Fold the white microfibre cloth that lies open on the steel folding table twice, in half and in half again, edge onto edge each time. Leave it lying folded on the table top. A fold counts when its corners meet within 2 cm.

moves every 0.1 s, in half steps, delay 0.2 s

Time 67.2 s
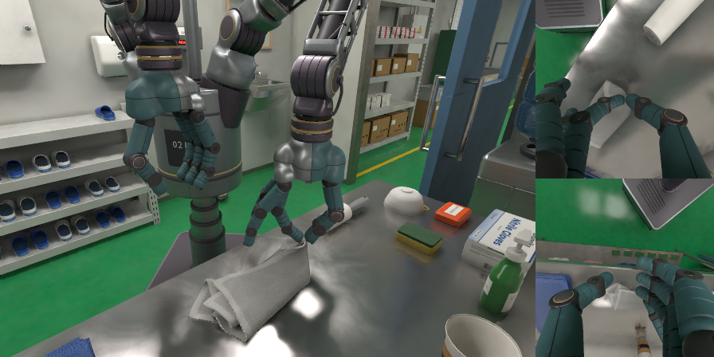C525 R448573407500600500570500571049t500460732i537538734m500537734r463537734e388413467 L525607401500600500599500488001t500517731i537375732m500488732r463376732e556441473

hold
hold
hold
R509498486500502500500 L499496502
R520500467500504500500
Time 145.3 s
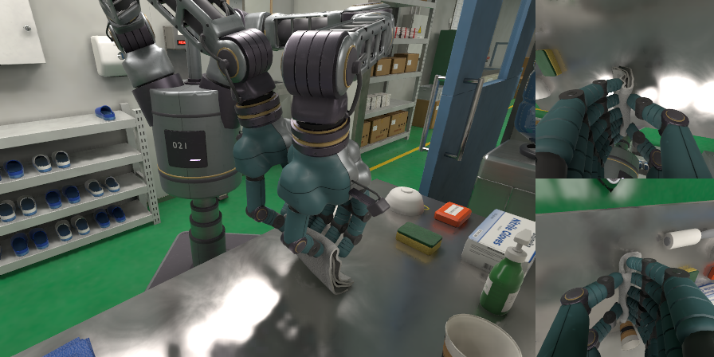C525 R509594393528596508578472557010t500482730i537516733m500520735r463517733e406454443 L524594371517595528422530445011t500518730i537483733m500479734r463484733e552495450

R428560451510500484500t500504499i500499500 L431556454505502487500t500496499
R441558462508500488500t500505498m500495498r500499500 L439556461503502486500i500501500
R446552466505502491500m500494498 L448550467500502489500m500505498
R453538472502502494500i500499500r500498500 L454540473498502493500m500506498
R463526478 L463528478t500496498i500501500
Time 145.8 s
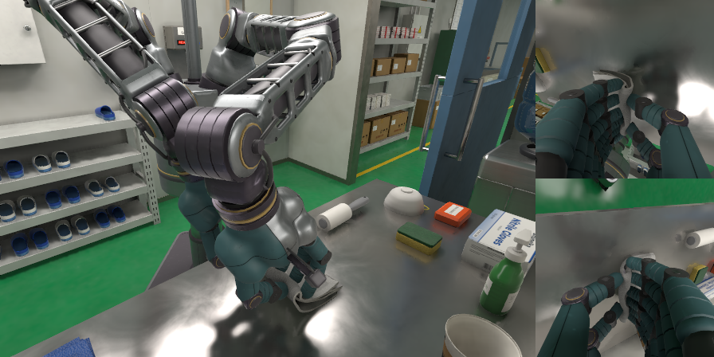C525 R491609380539590516574458553009t500482730i537515733m500520735r463516733e385477434 L507608359528589535427543448010t500518731i537484733m500480735r463485733e519505432

R479510488 L479512488
R492502499t500504499 L496502499
Lr500501500
Rt500502500i500501501m500495499r500501500
Rt500501500m500496499 L497496503
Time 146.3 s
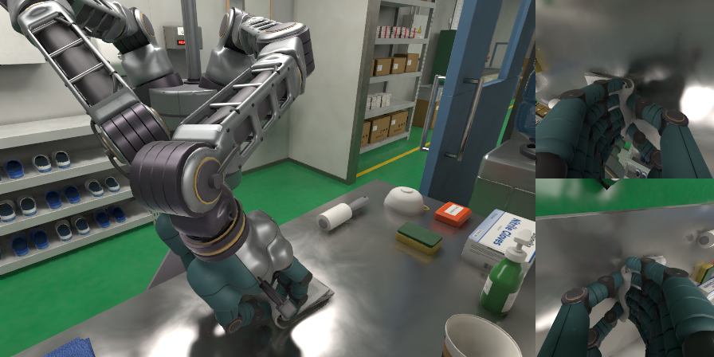C525 R486613377541590516573457553009t500482731i537514733m500519735r463515734e382481433 L503613355530589534427544448010t500518730i537485733m500480734r463485733e511508429

R497496501
R504488508 L504488506e499510502
R514476515498502499500 L516476514
R532454529494504498500 L534454525500502500500
R550428539491506497500t500503499 L549428536503502497500e541438510
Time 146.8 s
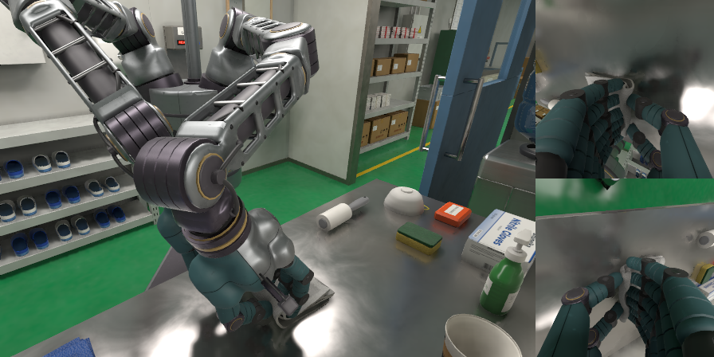C525 R488612378541590515574458553009t500481731i537515734m500519735r463516734e382479434 L504611356530589534427544448010t500518730i537485733m500480735r463485733e515508431

R566410553489506496500m500495499r500499500 L564410546507502492500
R580400561489508496500t500504499i500499500 L577402551511502487500e526422511
R592408565487510495500t500505498m500495498r500498500 L589408555515502482500e513424511
R602418566485512495500t500506498i500498499m500494498 L597416556517504481500e497412509
R606434567486512497500t500507497i500498499r500497499 L599434556518504479500e479414505
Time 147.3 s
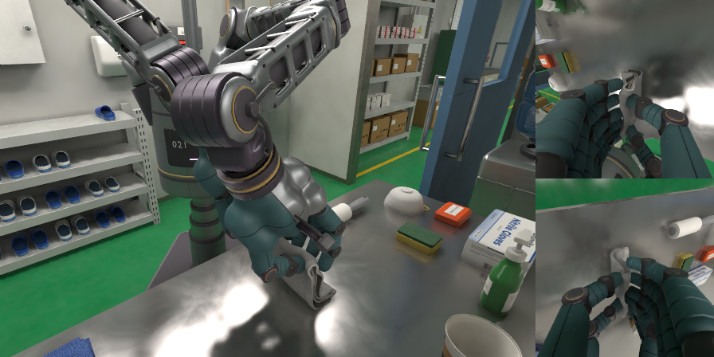C525 R507590391545589501576461551009t500482731i537515734m500519735r463515734e389452441 L523589368540584537430554453010t500518730i537485733m500480735r463486733e529485436

R605450563490508499500m500494498 L600450553516504478500e474432501
R601468557494506500500 L596466547516504480500t500496499e475456499
R593482548495506502500 L589478542514504479500e485480499
R583490540497504503500 L578488536510504483500
R570496536497502501500 L566496530510504484500
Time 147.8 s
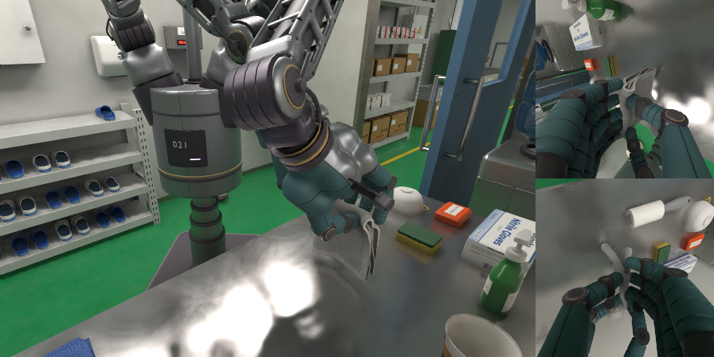C525 R533579405546588490580464548008t500482731i537513733m500518735r463514733e410437453 L548579381554571544438570463009t500518730i537485733m500480734r463485734e527467439

R550502526497502501500 L550500522507502487500
R531508520 L530506517i500501500
R509514510 L511512510
R487522495 L490520499r500501499
R467526484 L469524485t500496498
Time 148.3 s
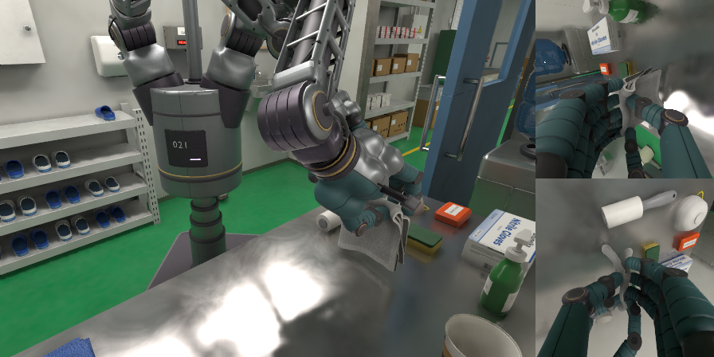C525 R549580412544589487582466546008t500482731i537513733m500518735r463513733e429436461 L563580388561563547445577469009t500518730i537485733m500480734r463485734e529466440

R451528476 L456524476e471550475
R442526471t500506498 L444524472r500501500
R437524467 L437522469
R430522464 L432520465
R426524463501500498500i500499500 L428522464
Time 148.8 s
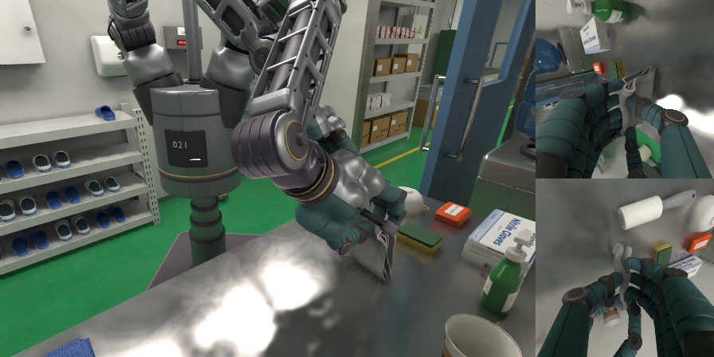C525 R539587406544589487582466547008t500482731i537513733m500518735r463513733e424439457 L553587382561563548445577469009t500518730i537486733m500480734r463485733e524474436

R429528462 L428530464497502501500
R429536462503500499500 L432536465e440568478
R434544466 L437544467497502501500
R437552467503502499500 L439552468
R442554471501502498500 L444554472497502501500
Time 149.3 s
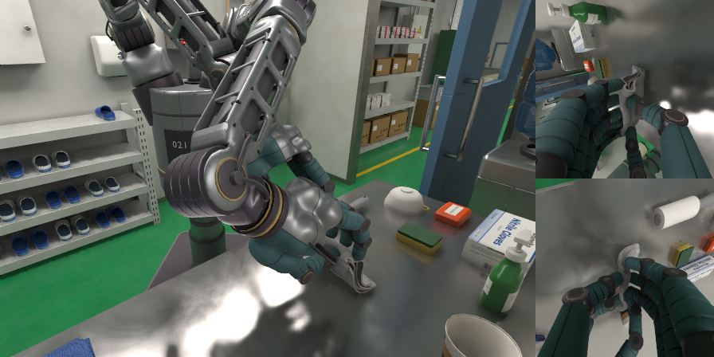C525 R518598394545588488581465546007t500483731i537512733m500518735r463513733e405447446 L532598370560564548444577468009t500518730i537486733m500480734r463486733e503493427

R446552472501500498500 L447552475
R455544478501500498500 L454544479496504501500
R460532481 L464532483
R472516488t500506498 L478516490
R487502495
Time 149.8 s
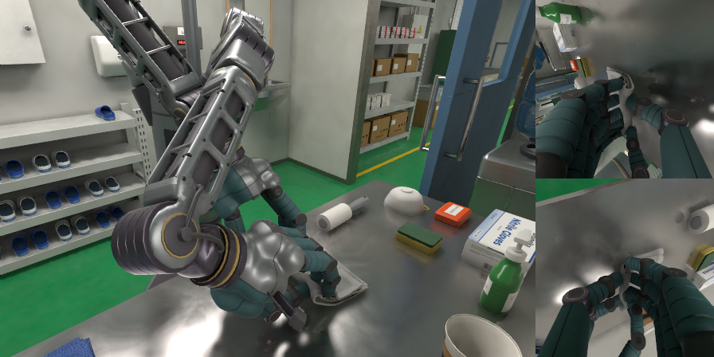C525 R505612387547588490581462546007t500483731i537512733m500518735r463513733e394460439 L519611363560565547443576468009t500518730i537486733m500480734r463486733e483514426

L496498505
Rm500493498
Rt500504498i500501500m500494498
Rt500502499i500502501m500495499r500501501
L500494506499500504500t500498499i500498500m500503499r500499500
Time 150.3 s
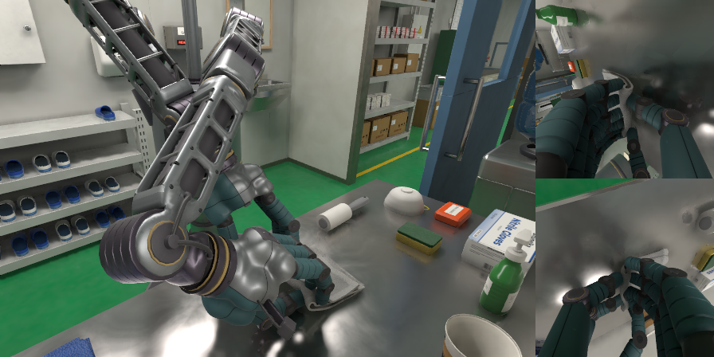C525 R503613386546588489581463546007t500483731i537512733m500519735r463513733e393461439 L518612362560565546443576468009t500518730i537486733m500481734r463486733e482515426

L500494506496500505500t500502501i500496501m500501500r500496501
L502492507495500507500t500510501i500489501m500494500r500489501
L498492506494500511500t500506501i500495501m500499500r500494501
L497492503492498516500t500510501i500492501m500493500r500491501
R497496501 L497492503488498521500t500504501i500497501m500498500r500497500
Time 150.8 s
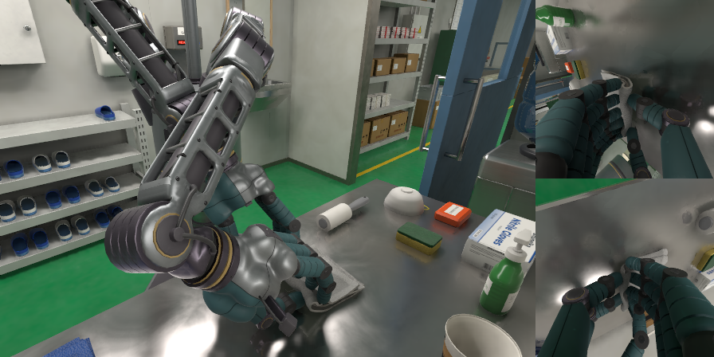C525 R503613386546588489581463546008t500482732i537514734m500518736r463514734e393461439 L517612362558569544439572466018t500524731i537478734m500477735r463478734e489507425

L497490503487498523500t500508500i500492500m500492500r500492500e575456510
Re495512496 L496488501487498525500t500502500i500497500m500498500r500498500e576460514
L494488498486498527500t500506500i500493500m500494500r500493500
R497496503499500497500 L496484499488498528500t500502500i500498500m500498500r500498500
L498476499488498528500t500507500i500493500m500493500r500493500
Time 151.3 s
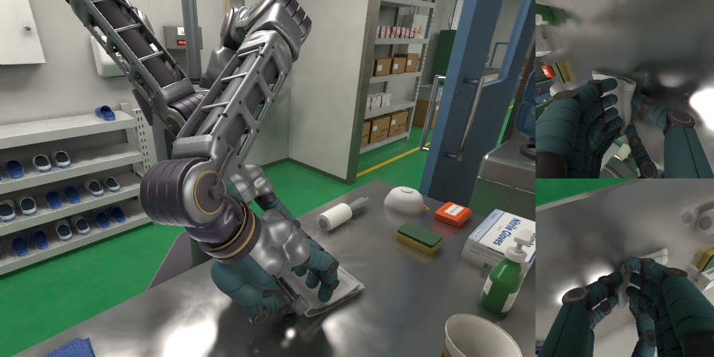C525 R503613386546588489581463546008t500482732i537514734m500518736r463514734e393461439 L516612361543584535427554459031t500531732i537472734m500472735r463472735e509491429

L505464498489496530500t500502500i500498500m500498500r500498500
L523450500494494534500t500507500i500493500m500493500r500493500
L544446503499492538500t500502500i500498500m500498500r500498500
R499496502 L571456510503492539500t500507500i500493500m500493500r500493500
L593468520506494538500t500502500i500498500m500499500r500499500e575536535
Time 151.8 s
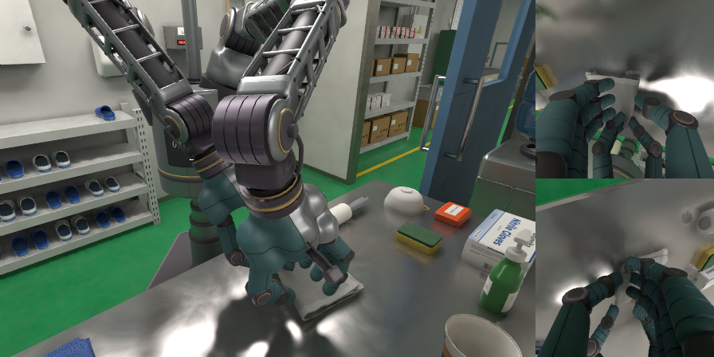C525 R503613386547587489580462546008t500482732i537514734m500518736r463514734e392461439 L520603360517594529416529454045t500538732i537464735m500464735r463464735e530480437

L604484529506494538500t500507500i500493500m500493500r500493500e568554531
L605494538508496537500t500511500i500490500m500490500r500490500e547564523
L588500538509498529500t500516500i500485500m500485500r500485500e522568510
L567504532508498518500t500518500i500483500m500483500r500483500e501566498
L535502521506500508500t500519500i500482500m500482500r500482500
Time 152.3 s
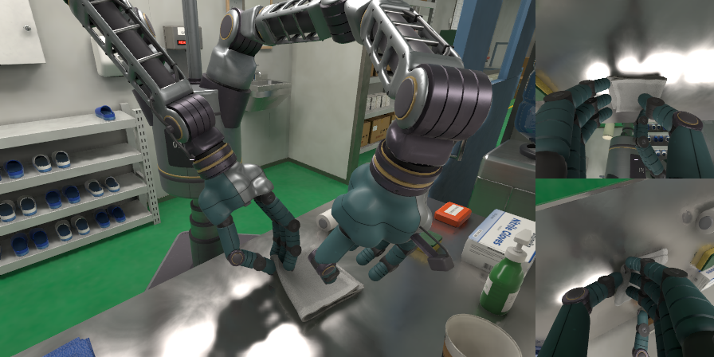C525 R503613386547587489581462546008t500482732i537514734m500518736r463514734e392461439 L544599367484593534413503452067t500549732i537453735m500453735r463453735e547489447

L512500513t500519500i500482500m500482500r500482500
R497496503 Lt500513500
L497496503501500496500
hold
R499496502 L499496504
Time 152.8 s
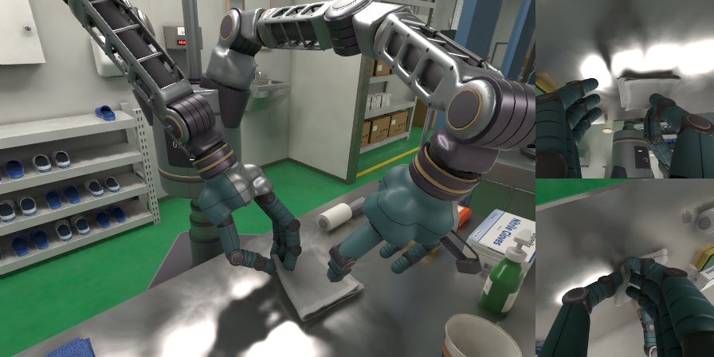C525 R503613386547587489580462546008t500482732i537514734m500518736r463514734e392461438 L549600370481591536413501451112t500571732i537431735m500431735r463431735e548493447

L498496506t500499500i500502500m500501500r500501500
L492500510502500505500t500497500i500501500
L485504518505500510500t500499500
L479512524509498516500t500498500i500501500m500501500r500501500
L474516531512498521500t500500499
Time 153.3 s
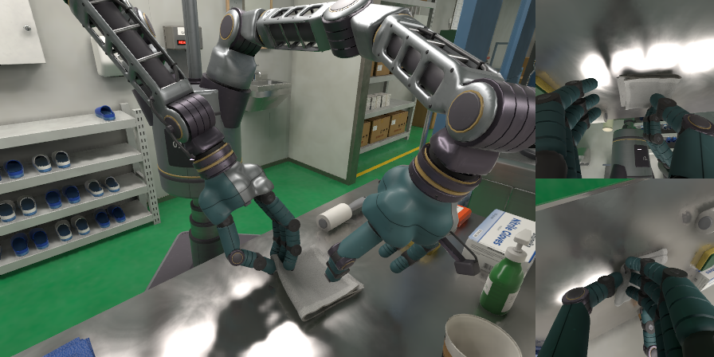C525 R503613386547587489580462546008t500482732i537514734m500518736r463514734e392461439 L548601371478590538413499451111t500570732i537431735m500431735r463431735e547496446

L471518534513498524500
L473516533512498521500t500501500
L477512528509498516500
L481506523507500509500
L486500516505502504500
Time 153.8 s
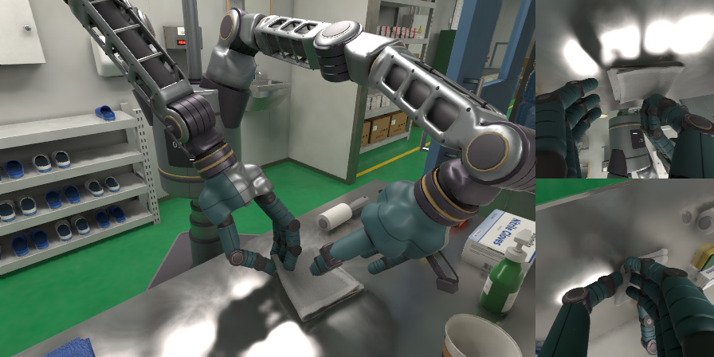C525 R503613386547587489580462546008t500482732i537514734m500518736r463514734e392461439 L542606378460580545415487448111t500571732i537432735m500432735r463432735e541510443

hold
hold
L496494511501500498500
hold
L494496511
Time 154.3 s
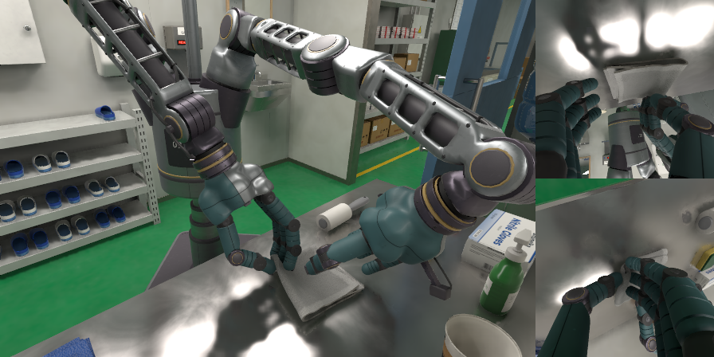C525 R503613386547587489580462546008t500482732i537514734m500518736r463514734e392461439 L541606379459578547415486448111t500571732i537432735m500432735r463432735e534515440

hold
hold
R499496504498500506500 L490492505498498495500t500503500i500497500m500497500r500497500
R501496504494500511500 L484490503493496491500
R506492506491500514500t500504499 L480486501490492486500
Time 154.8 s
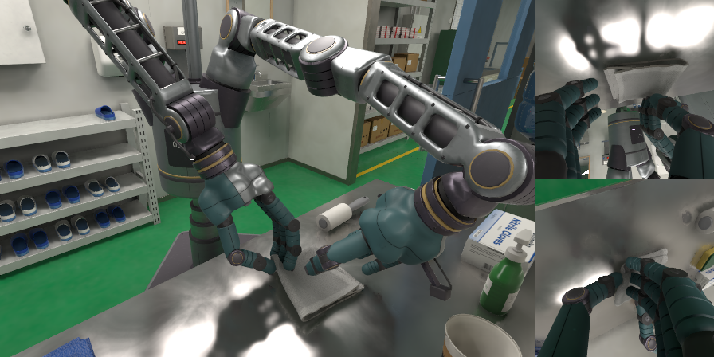C525 R503613386547588489581463546008t500482732i537514734m500518736r463514734e392461439 L540607378459578547416487448111t500571732i537432735m500432735r463432735e534515440

R506492508489500519500t500505498i500499499m500495498r500499499 L474486495487488483500t500501500
R506492508488502523500t500506498m500494498r500498499 L466490488483486481500
R506492506485502524500t500507497i500498499 L467496486481486481500e542444532
R506490506485500524500t500508497m500494498r500498500 L471500487483488481500e525460519
R505490504488500521500 L474502489486488485500e514472514
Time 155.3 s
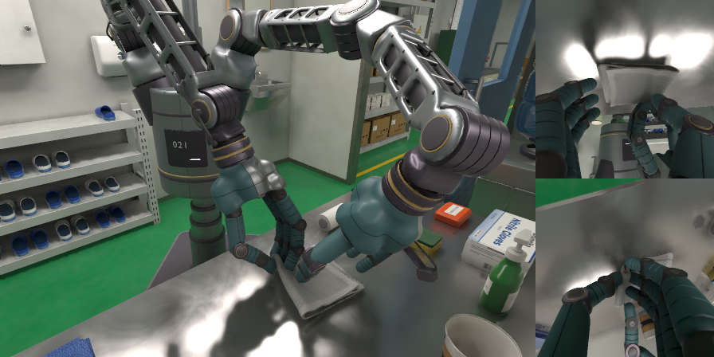C525 R504613387533592482585479548008t500482732i537513733m500518735r463513733e411451446 L534606376470588537418496442116t500573732i537429735m500429735r463429735e552496450

R503492503490502517500 L479502493489490490500
R501494503492502512500t500506498 L487498495494494494500
R501494504495500507500t500507497 L494496500497498497500
Ri500499500m500493498 L496496501
Rm500494498 L497496501497500501500
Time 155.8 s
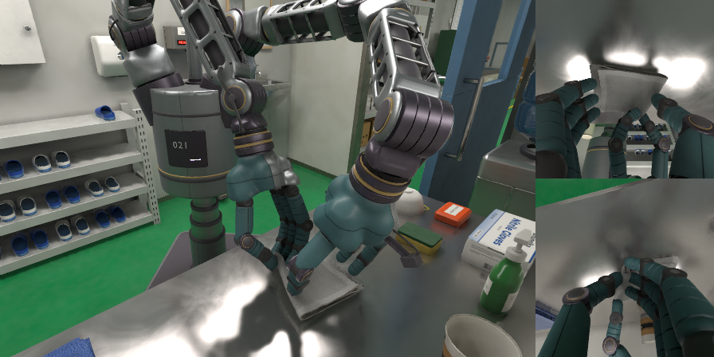C525 R505611387520594473587496549007t500482732i537512733m500518735r463512734e433444459 L529608373479594527423501436116t500573732i537429735m500429735r463429735e556485454

Rt500504498i500501501m500495498r500501500
Rt500503499i500502501m500495499r500502500
L499496504
hold
hold
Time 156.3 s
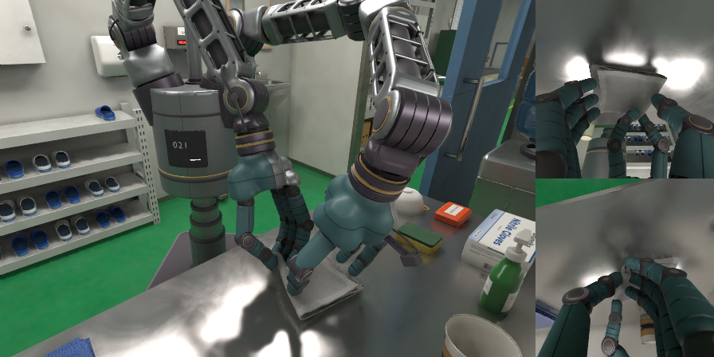C525 R505611387519594473587496549008t500481732i537513734m500518736r463514734e434444459 L529608373478594526423500436116t500573732i537429735m500429735r463429735e557485455

R499496504
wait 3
L496502499499500502500t500501500i500499500
L494508498499500504500
L494510498
L497508501501500498500
L497504503
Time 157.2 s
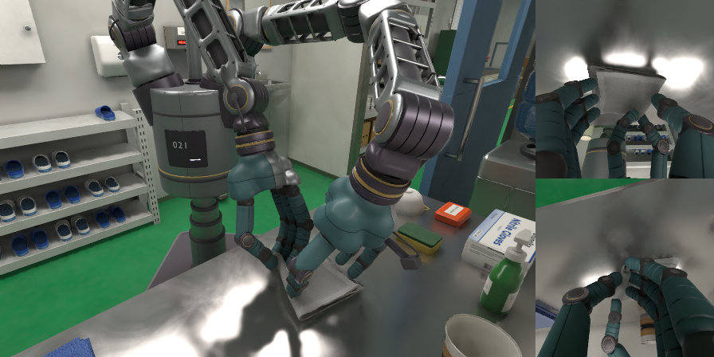C525 R505611387519594473587496549008t500481732i537513734m500518736r463514734e434444459 L529610372477594526423498436116t500574732i537429735m500429735r463429735e557487454

L497502503499500496500t500498500i500502500m500501500r500502500
L499500504499500496500t500495500m500502500
L499498504501500496500t500489500i500505500m500505500r500505500
L501498504501498496500t500481498i500510499m500510499r500509499
L501498504501498496500t500475497i500514499m500514499r500514499
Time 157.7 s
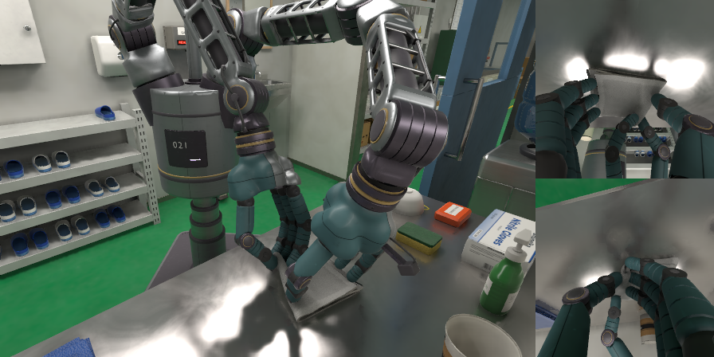C525 R505611387519594473587496549008t500481732i537513734m500518736r463514734e434444459 L529612372479594526423500436115t500573732i537430735m500430735r463430735e556487453

L501498504501500496500i500514499m500513499r500513499
L499498504501500496500t500488499i500511500m500511500r500511500
L497500501503500492500t500496500i500509500m500509500r500509500
L497500501503500491500t500499501i500507500r500507500
L497500501t500501501m500505500
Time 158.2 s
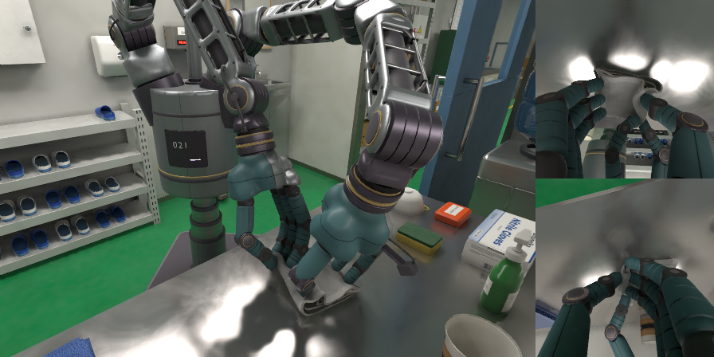C525 R505611387519594473587496549008t500481732i537513734m500518736r463514734e434444459 L530612373482594528424505436071t500547730i537446734m500447734r463447734e553487452

L499498502501500498500i500503500r500503500
Lt500501501
Lt500501501
Lt500501501
L497496503499500502500t500501501
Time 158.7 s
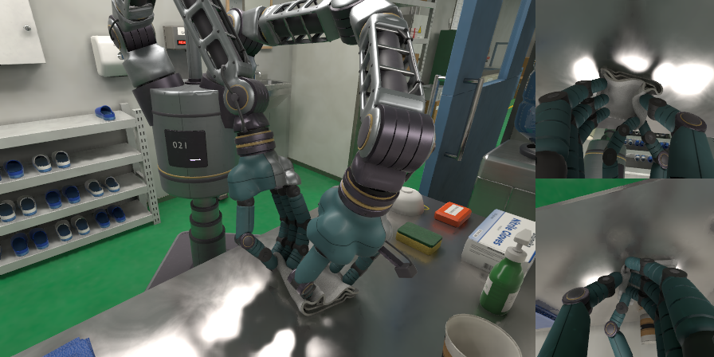C525 R505611387519594473587496549008t500481732i537513734m500518736r463514734e434444459 L530613373485594529424508436066t500548731i537452734m500453734r463453734e552487450

L497496503499500504500t500501501r500500501
Lt500506501i500496501m500495501r500495501
Lt500514501i500488501m500487501r500487501
Lt500520500i500482500m500482500r500482500
L497496501t500518500i500484500m500485500r500485500
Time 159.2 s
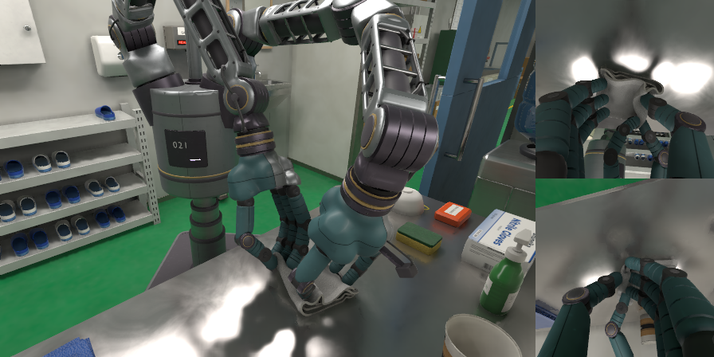C525 R505611387519594473587496549008t500481732i537513734m500518736r463514734e434444459 L530613373484594529424506436076t500552732i537448735m500448735r463448735e553487451

Lt500515499i500488499
Lt500511499i500496500
Lt500508499
hold
Lt500501500
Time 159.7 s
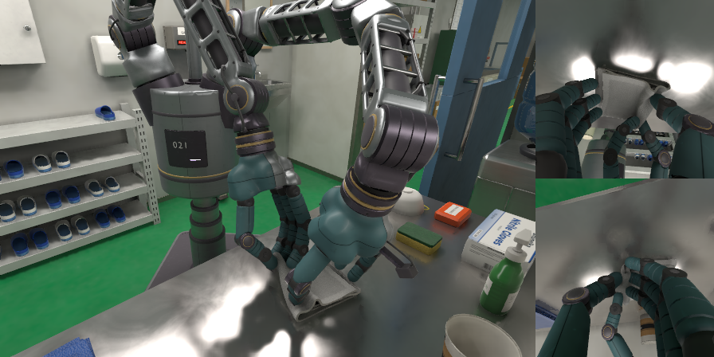C525 R505611387519594473587496549008t500481732i537513734m500518736r463514734e434444459 L530613372484594529424507436111t500573731i537432734m500434735r463434735e553487451

Lt500495501i500502500m500502500r500502500
Lt500491500i500503500m500503499r500503499
Lt500491500
Lt500493500i500503500m500503500r500503500
Li500503500m500503500r500503500
Li500503500
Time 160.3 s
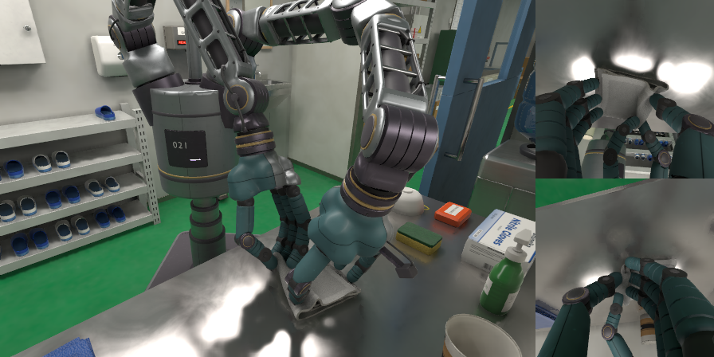C525 R505611387519594473587496549008t500481732i537513734m500518736r463514734e434444459 L529613372484594529424507436103t500568731i537434734m500436734r463437734e553487451

Li500503500m500503500r500503500
hold
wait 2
L493488502504500489500i500501500
L492482499510502478500t500500501i500501500m500499500r500499500
L487484495509504480500t500502500i500498500m500497500r500496500
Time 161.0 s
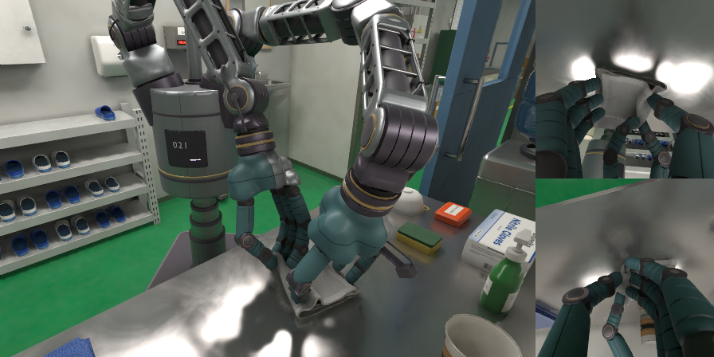C525 R505611387519594473587496549008t500481732i537513734m500518736r463514734e434444459 L530613372484594529424507436096t500565732i537438734m500440734r463440734e553487451

R496498501 L489490496505504487500t500503500i500497500m500495500r500495500
L494496498501504492500r500495500
R499496504 L493496495i500498500
L491496497501502498500
L492496497499504497500e491520490
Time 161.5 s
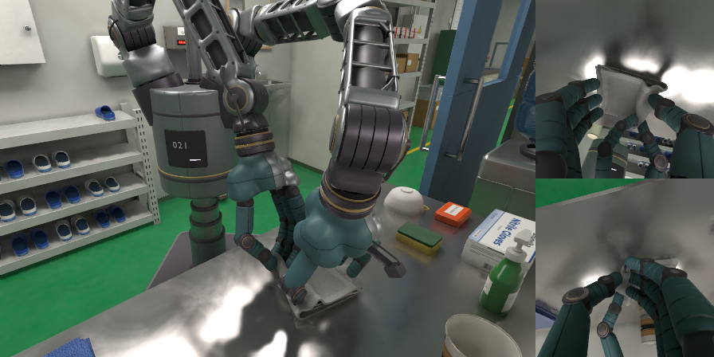C525 R505612387519594473587496549008t500481732i537513734m500518736r463514734e434444459 L528611371497594534424521438102t500567732i537436734m500436734r463436734e543486444

L492498497t500501500e495516496
L496500499497502501500
L496502501497500503500
L497502501498500506500
L499500504498500506500
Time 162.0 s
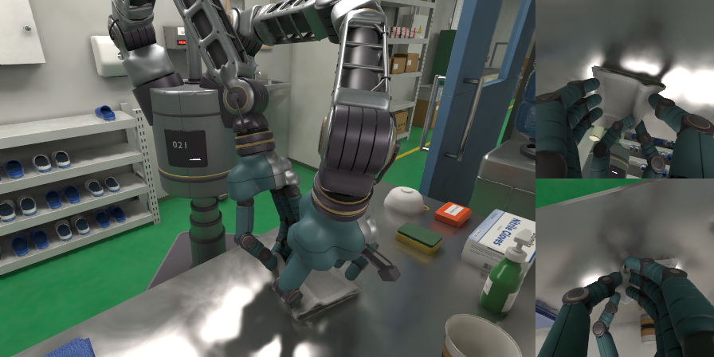C525 R505612387519594473587496549008t500481732i537513734m500518736r463514734e434444459 L527611370499594534423521440103t500567732i537436734m500436734r463435734e542487444

L499502504498500506500
hold
hold
hold
hold
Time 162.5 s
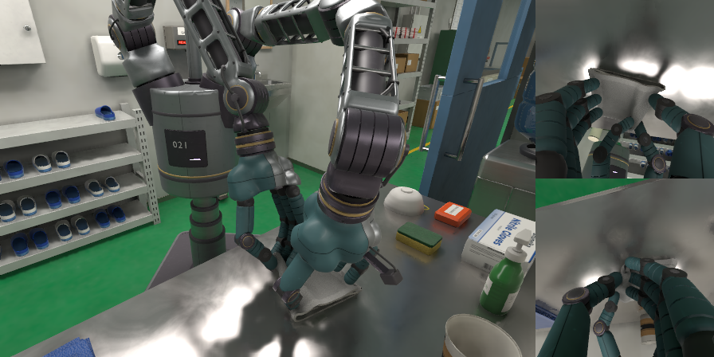C525 R505612387519594473587497549008t500481732i537513734m500518736r463514734e434444459 L527613370495595532422516440103t500567732i537435734m500436734r463435734e544488445

R496498501508500490500 L499492502
R492498497515500482500 L499488502
R484500492519498475500t500505498r500499500e376548424 L496484501
R486500493521498471500m500495498e370564424 L495482502
R487500493523498472500t500506498i500499500e362580428 L499480504
R487500493523498470500t500503498i500501500m500496498r500501500e362596434 L499478502
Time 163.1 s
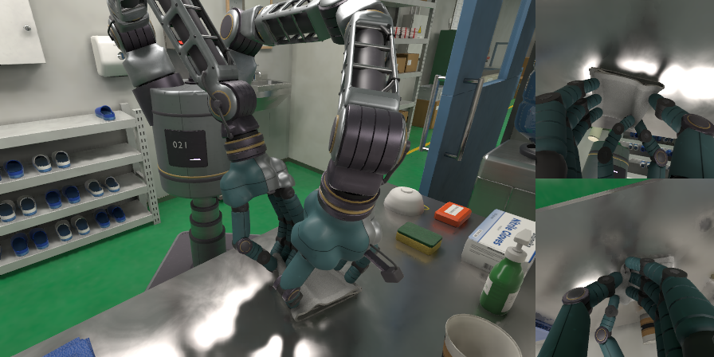C525 R504612387528594482586484549008t500482732i537513734m500518736r463514734e419448450 L526611370495595532422516440103t500568732i537435734m500436734r463435734e545487445

R486502491526498469500t500501499i500502500m500497498e365608445 L499476502t500501500i500499500m500498500r500499500
R486500491521496471500t500493500i500508501m500503499r500508501e393600460 L499478502t500503500i500497500m500496500r500497500
R489498494515496482500t500496501i500503501m500498499r500503501e430576477 L501482503501500504500
R494496498t500492501i500507501m500503499r500507501e471546487 L506488506500500506500
R496496499503500499500t500496500i500502500m500501499r500502500e502520494 L512492508501502509500
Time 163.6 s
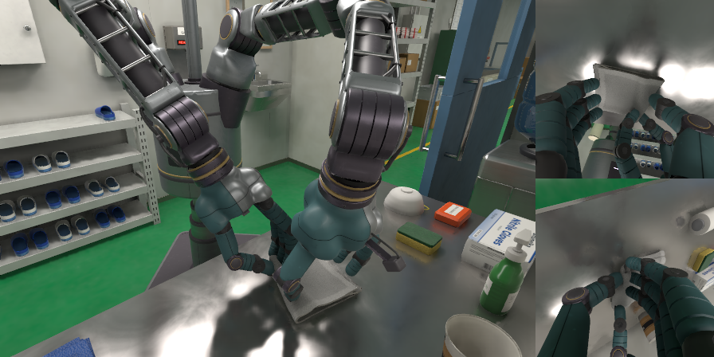C525 R502613385551586502577453544012t500480731i537517734m500520735r463517734e386471435 L526606370495595532422516440107t500569732i537434734m500433734r463434734e546483446

R497496501501498504500t500491500i500507500m500507499r500507500e517506500 L514494509502502511500i500499500
R496494501497498508500t500499500i500501500m500501500r500501500 L516494508502502513500
R492494499495500509500t500496500i500506500m500505500r500506500 L516494510502504513500
R490490499492502510500t500500499i500502500m500501500r500502500 L517492510501504515500
R493484502491500514500t500494500i500508500m500507500r500508500 L519492511503504516500
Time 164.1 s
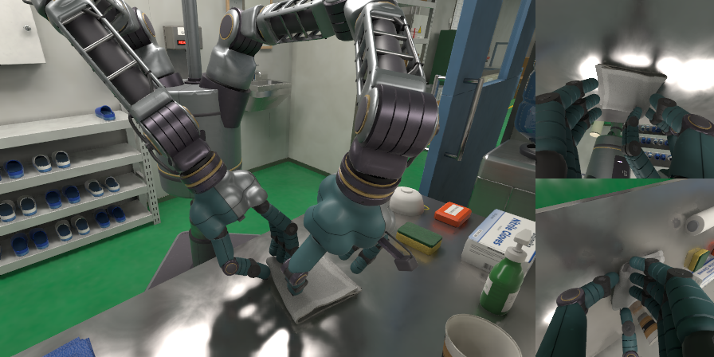C525 R501613385550587505577453544024t500472732i537523735m500524734r463523735e387470436 L530605371487594533420510441110t500570732i537433734m500432734r463433734e549486448

R494478504492500516500t500499500i500502500m500501500r500502500 L523494513503504516500
R505460510491500520500t500494500i500506500m500506500r500506500 L522494510503504516500
R516442521488500523500t500499500i500501500m500501500r500501500 L520494509504504514500
R537432539484500526500t500494500i500507500m500507500r500507500e613414564 L517492510502504513500
R555432556482500527500t500499500i500501500m500501500r500501500e616426569 L515494512502504513500
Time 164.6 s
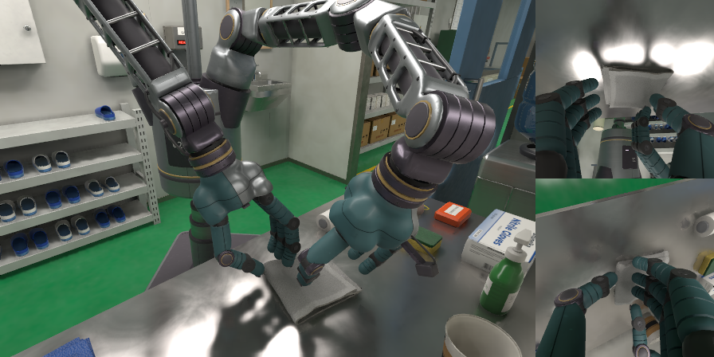C525 R500608385537593497582468547033t500468732i537529735m500529734r463529735e403452443 L536604373473589536416497445110t500570732i537432734m500432734r463432734e551494449

R569446569482500527500t500494500i500506500m500506500r500506500e617448570 L516494510502504511500
R576460574482500526500t500490500i500510500m500510500r500510500e618468568 L512494508501504509500
R569476567486500521500t500484500i500515500m500515500r500515500e603490558 L508496507502502507500
R557486554491500514500t500482500i500518500m500518500r500518500e582502544 L506494506501502504500
R531496532495500509500t500481500i500518500m500518500r500518500e550512522
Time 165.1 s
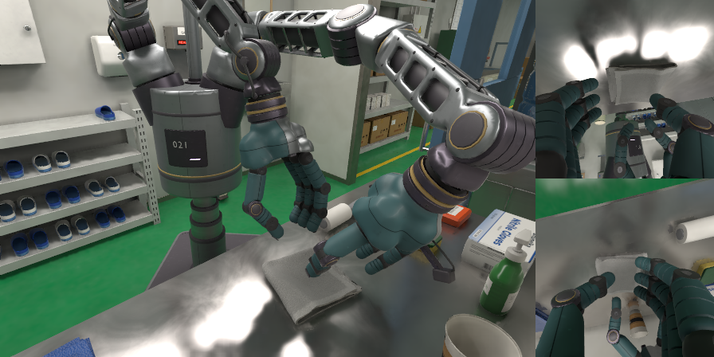C525 R516594400517597482587494549050t500460732i537538735m500538734r463538735e431437462 L540603375464585538416487448110t500570732i537432734m500432734r463432734e550500448

R511496512t500481500i500518500m500519500r500518500e520512505 L497496503
R499496504t500480500i500518500m500518500r500518500e502512494 L495496502
Rt500486500m500513500e499512491
L499494504500500500500
hold
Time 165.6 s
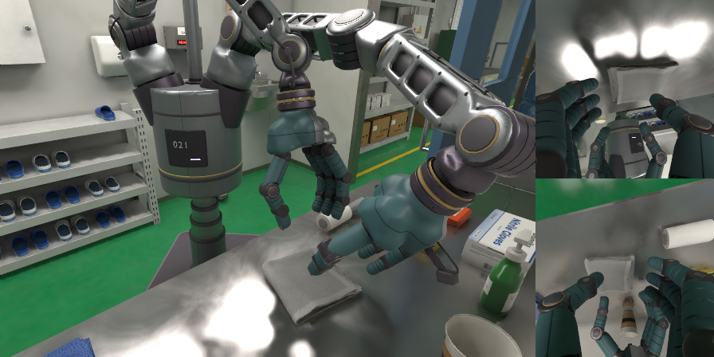C525 R522594405511597478587501549099t500436732i537562735m500563735r463563735e437437466 L541603375463584539415486449110t500570732i537432734m500432734r463432734e549501448

L495496502t500496500i500504500m500504500r500504500
R499496504 L485492499498498493500t500490500i500510500m500510500r500510500
L476490496496496488500t500488500i500512500m500512500r500512500
L465490492496492482500t500499500i500501500m500501500r500501500
L457494489493490478500t500499500i500501500m500500501r500501500
